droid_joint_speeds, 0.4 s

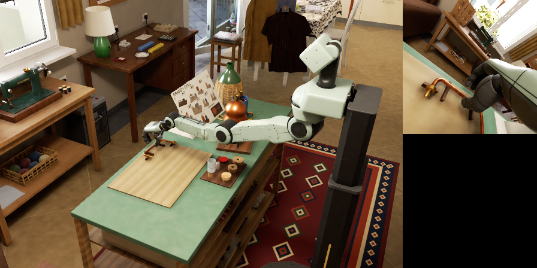R joints 12 59 28 -5 -39 -7, 929 -183 60, 16 -19 -97, 98 -9 17, 32, tips 20 30 149, 30 81 150, 8 82 150, -13 48 80. Torso joints 578. Base. Camera -153 1449 1314, 37 -77 -52, -90 -44 1

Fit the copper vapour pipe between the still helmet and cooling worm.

[0.00, -0.01, 0.03, 0.00, -0.02, 0.00, 0.72, 0.000, 0.000, 0.000, 0.000, 0.000, 0.000, 0.000, 0.000, 0.000, 0.000, 0.000, 0.000, -0.016, 0.000, 0.000, 0.000]
